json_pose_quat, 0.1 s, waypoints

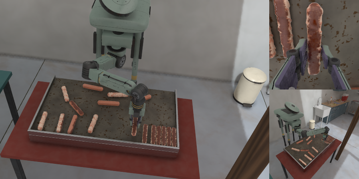R 745 180 67, 0 0 -100, 0 -100 0, 28. Base. Camera 1789 153 1284, -74 0 -68, -8 99 9
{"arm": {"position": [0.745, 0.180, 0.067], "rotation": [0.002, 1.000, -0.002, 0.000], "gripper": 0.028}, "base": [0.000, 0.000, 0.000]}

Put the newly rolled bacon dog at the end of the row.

{"arm": {"position": [0.759, 0.200, 0.038], "rotation": [0.001, 1.000, -0.004, -0.001], "gripper": 0.026}}
